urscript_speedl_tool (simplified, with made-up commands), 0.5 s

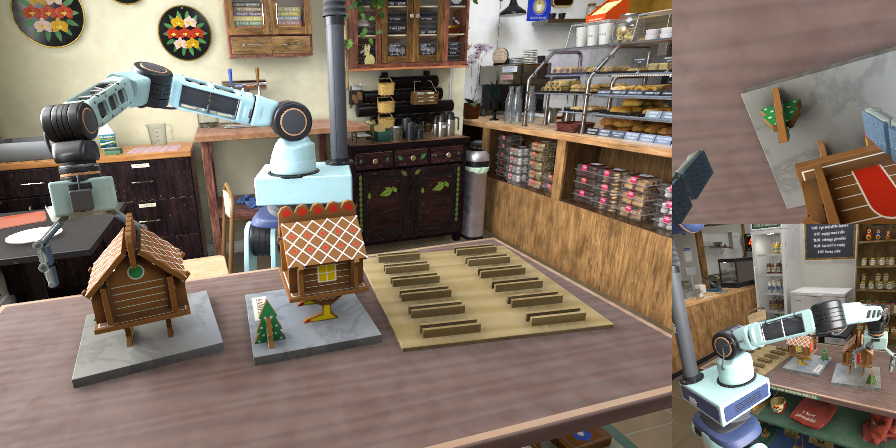R -445 330 737, 7 98 -16, 92 -1 38, 138. Base. Camera 427, -1 31 95, 100 4 0

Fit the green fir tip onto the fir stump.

speedl(in_tool([0.035, 0.012, -0.133, 0.00, 0.00, 0.00]), a=5)
rq_move(1)
set_base([0.000, 0.000, 0.000])
